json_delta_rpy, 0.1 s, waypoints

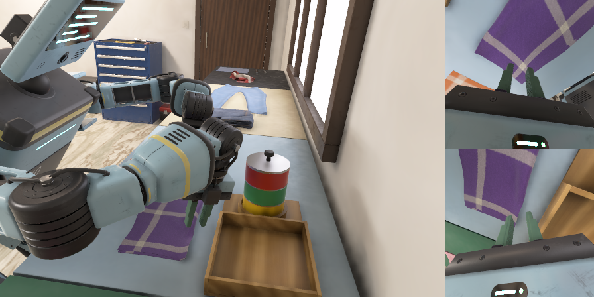R 557 -128 66, -21 -2 -98, 87 46 -20, 25. L 481 88 66, -20 -2 -98, -85 -49 19, 25. Base. Camera 636 -677 498, -5 91 -41, 100 7 5

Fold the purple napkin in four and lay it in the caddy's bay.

{"right": {"position": {"x": -3.8, "y": 46.4, "z": 0.2}, "rotation": {"roll": 4.3, "pitch": -3.4, "yaw": 28.1}, "grip": 0.34}, "left": {"position": {"x": -69.7, "y": -35.8, "z": 5.9}, "rotation": {"roll": 4.1, "pitch": -3.3, "yaw": 28.8}, "grip": 0.25}, "base": {"forward": 0.4, "left": 0.2, "turn_left": 0.0}}
